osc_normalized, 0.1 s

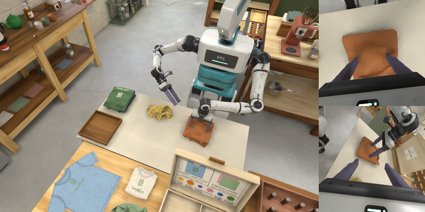R 368 -196 947, 35 78 -53, 82 2 58, 100. L 435 3 836, -1 0 -100, -3 100 0, 105. Base. Camera 1276 68 2018, -59 -26 -76, -40 91 0

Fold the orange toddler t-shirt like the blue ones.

[0.000, 0.000, 0.000, 0.000, 0.000, 0.000, -0.56, 0.000, 0.000, -0.022, 0.000, 0.000, 0.000, -0.65, 0.000, 0.000, 0.000]
